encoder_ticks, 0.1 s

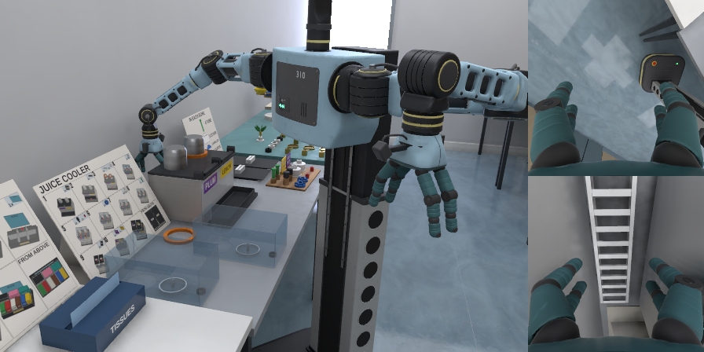R joints 86 88 -124 69 -74 55 21, 320 -635 108, -1 1 -100, -70 72 1, 88, tips 19 -53 131, 19 52 131, -19 52 131, -19 -52 131. L joints 85 124 -72 119 -81 101 -94, 235 527 378, 0 0 -100, 0 -100 0, 112, tips 19 66 131, 19 -66 131, -19 -66 131, -19 66 131. Torso joints 749. Base. Camera 794 1009 677, -48 -82 -33, -87 50 2
3024,3050,636,2832,1208,2674,2290,88,19,-53,131,19,52,131,-19,52,131,-19,-52,131,3016,3461,1229,3399,1130,3196,977,112,19,66,131,19,-66,131,-19,-66,131,-19,66,131,749,0,0,2048

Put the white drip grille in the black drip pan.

2915,2953,601,2735,1350,2570,2232,89,19,-53,131,19,52,131,-19,53,131,-19,-53,131,3016,3460,1229,3399,1129,3196,978,112,19,66,131,19,-66,131,-19,-66,131,-19,66,131,749,0,0,2048
